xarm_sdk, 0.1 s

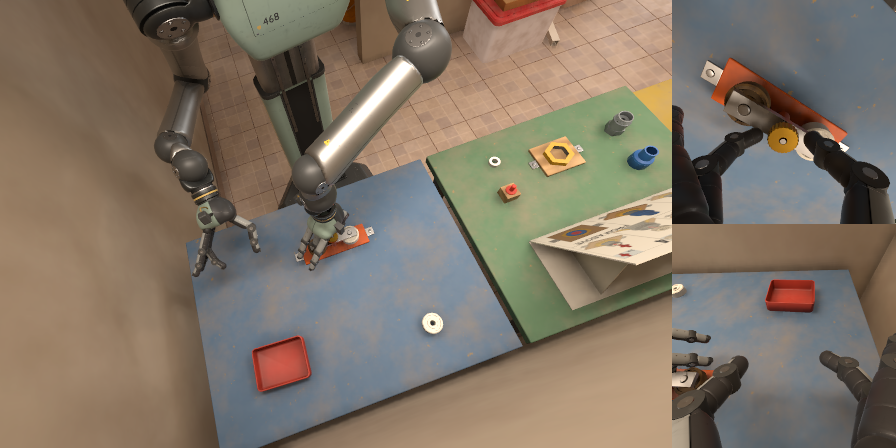R 423 -364 147, 82 -2 -57, -3 -100 0, 72, tips 0 -46 145, 23 100 131, 0 44 146, -23 100 131. L 458 -135 68, 0 0 -100, -35 94 0, 40, tips 0 29 144, 23 -96 135, 0 -29 147, -23 -99 132. Base. Camera 799 -196 903, -40 9 -91, 45 88 -11
right.set_servo_cartesian([422.7, -363.7, 146.8, -179.5, -55.5, -1.9])
right.set_gripper_position(483)
right.move_thumb(0.0, -45.7, 145.1)
right.move_index(23.0, 100.0, 131.5)
right.move_middle(0.0, 43.6, 146.4)
right.move_ring(-23.0, 100.0, 131.5)
left.set_servo_cartesian([458.4, -134.9, 67.9, 180.0, 0.1, -159.4])
left.set_gripper_position(272)
left.move_thumb(0.0, 29.2, 144.5)
left.move_index(23.0, -95.9, 134.5)
left.move_middle(0.0, -28.9, 146.6)
left.move_ring(-23.0, -99.0, 132.1)
base.move(0.0, 0.0, 0.0)

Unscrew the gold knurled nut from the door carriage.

right.set_servo_cartesian([422.7, -363.5, 146.8, -179.6, -55.5, -1.9])
right.set_gripper_position(486)
right.move_thumb(0.0, -45.5, 145.3)
right.move_index(23.0, 103.5, 128.1)
right.move_middle(0.0, 43.9, 146.4)
right.move_ring(-23.0, 103.5, 128.1)
left.set_servo_cartesian([458.8, -134.7, 69.0, 179.9, 0.0, -188.4])
left.set_gripper_position(266)
left.move_thumb(0.0, 29.3, 144.4)
left.move_index(23.0, -102.2, 129.2)
left.move_middle(0.0, -27.8, 146.4)
left.move_ring(-23.0, -102.1, 129.6)
base.move(0.1, 0.1, 0.0)
